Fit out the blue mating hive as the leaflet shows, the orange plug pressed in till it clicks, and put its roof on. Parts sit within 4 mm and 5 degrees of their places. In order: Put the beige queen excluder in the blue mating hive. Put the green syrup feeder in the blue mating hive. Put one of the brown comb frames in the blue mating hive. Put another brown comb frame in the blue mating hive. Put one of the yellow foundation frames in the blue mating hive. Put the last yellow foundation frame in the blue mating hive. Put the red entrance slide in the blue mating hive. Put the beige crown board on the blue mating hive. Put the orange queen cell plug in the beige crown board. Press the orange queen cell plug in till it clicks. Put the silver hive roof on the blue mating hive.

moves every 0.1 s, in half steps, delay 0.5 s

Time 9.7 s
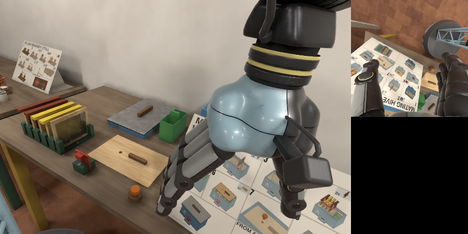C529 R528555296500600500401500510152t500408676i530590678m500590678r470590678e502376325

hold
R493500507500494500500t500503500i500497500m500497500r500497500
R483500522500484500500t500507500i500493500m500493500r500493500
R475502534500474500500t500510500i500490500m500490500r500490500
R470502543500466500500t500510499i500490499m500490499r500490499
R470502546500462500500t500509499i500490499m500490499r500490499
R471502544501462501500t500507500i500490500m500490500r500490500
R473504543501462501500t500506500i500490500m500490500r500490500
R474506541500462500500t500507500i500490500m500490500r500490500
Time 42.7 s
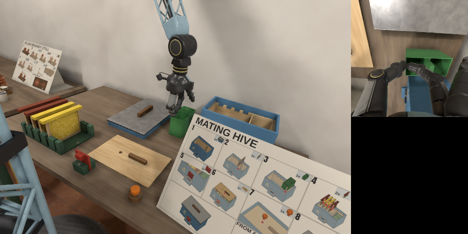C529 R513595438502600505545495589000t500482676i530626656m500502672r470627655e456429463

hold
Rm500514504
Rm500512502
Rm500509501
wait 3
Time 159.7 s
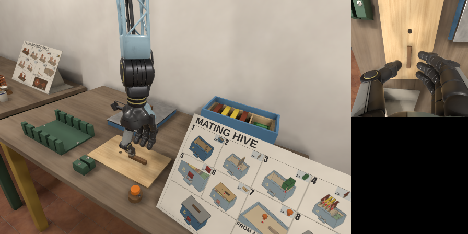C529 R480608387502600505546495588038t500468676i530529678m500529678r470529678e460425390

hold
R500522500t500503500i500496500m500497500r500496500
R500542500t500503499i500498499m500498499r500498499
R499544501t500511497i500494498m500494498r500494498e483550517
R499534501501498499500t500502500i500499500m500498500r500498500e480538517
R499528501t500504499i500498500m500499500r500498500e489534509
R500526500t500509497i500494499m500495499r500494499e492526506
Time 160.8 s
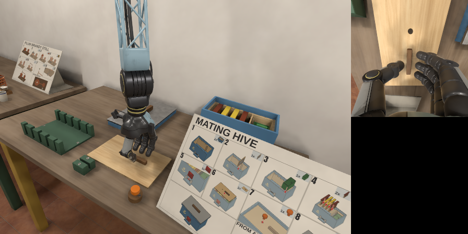C529 R480619387503600505546494589027t500475674i530525677m500525677r470525677e459435392

Rt500498501i500499500m500499500r500499500
Rt500502501i500495500m500496500r500495500
Rm500495500
Rt500502501i500495500m500495500r500495500
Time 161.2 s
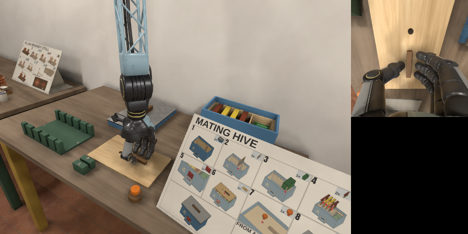C529 R480620387503600505546494589027t500475675i530525678m500525678r470525678e458437392

Rt500503501i500495500m500495500r500495500
Rt500503501i500495500m500495500r500495500
Rt500504500i500495500m500495500r500495500
Rt500505500i500498500m500495500r500495500
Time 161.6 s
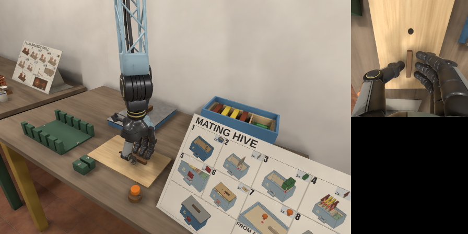C529 R480620387503600505546495589022t500477675i530521678m500522678r470521678e458437392

Rt500505500i500500499m500501500r500500499
Rt500505500i500501500m500501500r500501500
Rt500504499i500496499m500496499r500496499
Rt500513494i500489497m500489496r500488496
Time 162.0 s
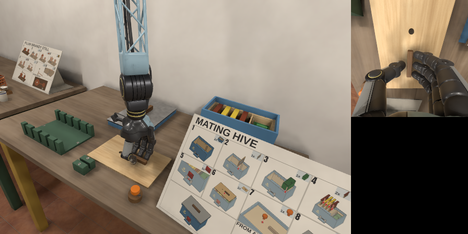C529 R480620387503600505546495589015t500479676i530517678m500517678r470517678e459437392

Rt500523488i500484494m500484494r500483494
Rt500525487i500485494m500484494r500484494
Rt500525487i500485494r500484494
hold
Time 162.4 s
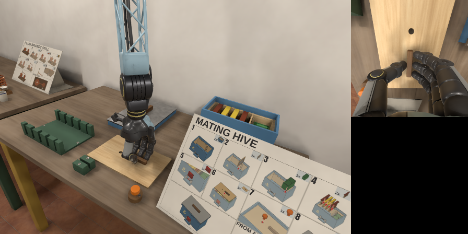C529 R480620387503600505546495589011t500482676i530516678m500516678r470516678e459437392

hold
R503470503
R507436507
R522410517500502500500
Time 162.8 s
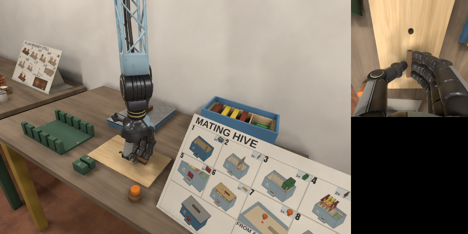C529 R480620387503600505546494589008t500483675i530514678m500514678r470514678e458437392

R533406524e576404426
R540422525e594422407
R538442520e597444397
R537452519e590464398
